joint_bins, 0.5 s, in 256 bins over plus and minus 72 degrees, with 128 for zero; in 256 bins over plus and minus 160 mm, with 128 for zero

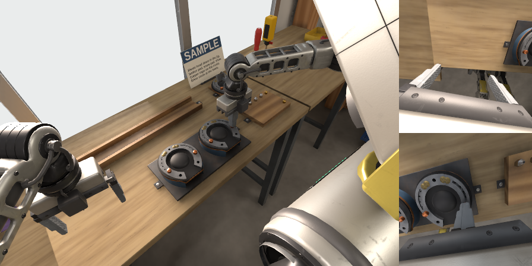R joints 88 33 -93 96 -92 86 -124, 461 -123 74, 2 0 -100, 12 -99 0, 0. L joints 98 78 -86 117 -83 100 -142, 358 344 167, 0 0 -100, -3 -100 0, 110. Torso joints 405. Base. Camera 62 246 582, 60 -35 -72, -56 -83 -6

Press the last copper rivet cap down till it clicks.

136 137 133 133 135 137 124 44 128 129 128 129 128 128 128 255 128 128 128 128
